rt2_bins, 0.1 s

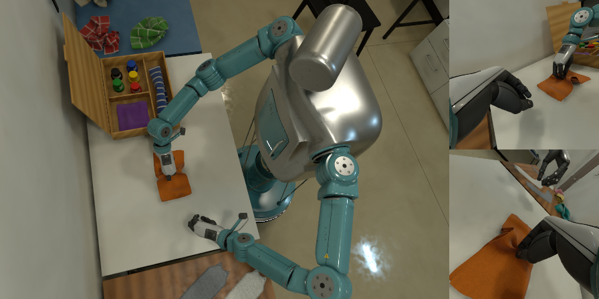R 505 17 27, 1 0 -100, 1 100 0, 0, tips 13 35 125, 18 50 125, 5 51 125. L 433 236 112, 4 -53 -85, -96 22 -17, 5, tips 15 -37 124, 21 -56 126, 4 -57 125. Base. Camera 531 404 1275, -20 -33 -92, -96 23 12

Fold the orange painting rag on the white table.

0 128 128 132 128 129 128 255 128 128 128 128 128 128 128 128 128 128 128 128 128 128 128 241 128 128 128 128 128 128 128 128 128 128 128 128
